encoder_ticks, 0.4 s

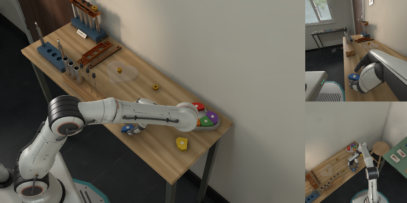R joints 14 26 91 -6 128 -128, 474 37 829, -62 18 -76, 24 97 4, 21, tips 21 37 177, 22 96 179, 9 61 105, -14 57 94, -31 55 84. Torso joints 263. Base. Camera 180 -701 1968, 30 55 -78, 87 -49 -1
2213,2339,3078,1976,3504,589,21,21,37,177,22,96,179,9,61,105,-14,57,94,-31,55,84,263,0,0,2048

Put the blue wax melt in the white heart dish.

2213,2339,3085,1982,3492,592,8,21,45,176,22,84,178,9,61,105,-14,57,94,-30,55,84,263,0,0,2048
